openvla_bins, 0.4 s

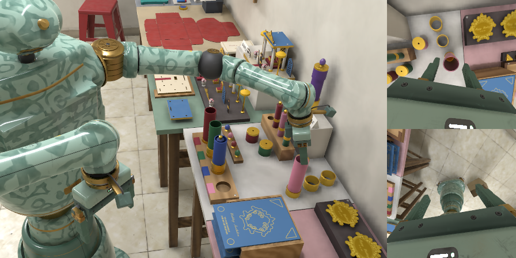R -180 188 816, -4 79 61, -62 46 -63, 110. L 333 74 1172, 23 79 56, -17 60 -78, 56. Base. Camera 941, 4 -79 -61

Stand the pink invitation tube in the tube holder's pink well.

128 128 128 128 128 128 255 129 148 144 128 128 131 129 128 128 128
